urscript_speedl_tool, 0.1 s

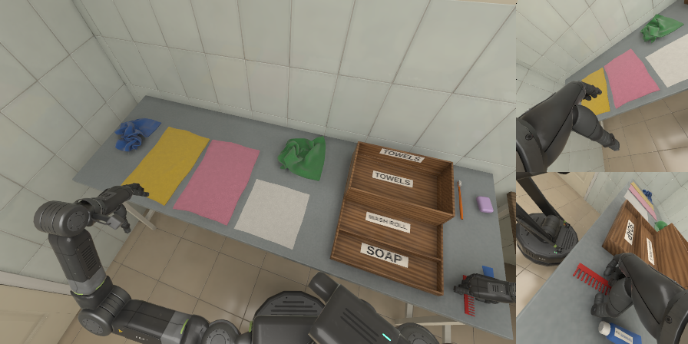R 659 1015 97, 0 100 1, -94 0 35, 24, tips 16 19 106, 17 73 107, 6 44 74, -10 40 66, -21 39 60. L -415 657 297, 0 100 0, -19 0 -98, 96, tips 15 12 123, 21 -106 124, 4 -106 125, -13 -107 122, -28 -104 102. Base. Camera 1010, -6 84 54, 100 7 0

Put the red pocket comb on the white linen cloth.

speedl(in_tool([-0.006, -0.001, -0.015, 0.00, 0.00, 0.00]), a=5) # right
rq_move(190) # right
set_thumb([0.000, 0.000, 0.000]) # right
set_index([0.000, 0.002, 0.016]) # right
set_middle([0.000, 0.000, 0.000]) # right
set_ring([0.000, 0.000, 0.000]) # right
set_little([0.000, 0.000, 0.000]) # right
speedl(in_tool([0.000, 0.000, 0.000, 0.00, 0.00, 0.00]), a=5) # left
rq_move(0) # left
set_thumb([0.000, 0.000, 0.000]) # left
set_index([0.000, 0.000, 0.000]) # left
set_middle([0.000, 0.000, 0.000]) # left
set_ring([0.000, 0.000, 0.000]) # left
set_little([0.000, 0.000, 0.000]) # left
set_base([0.000, 0.000, 0.00])
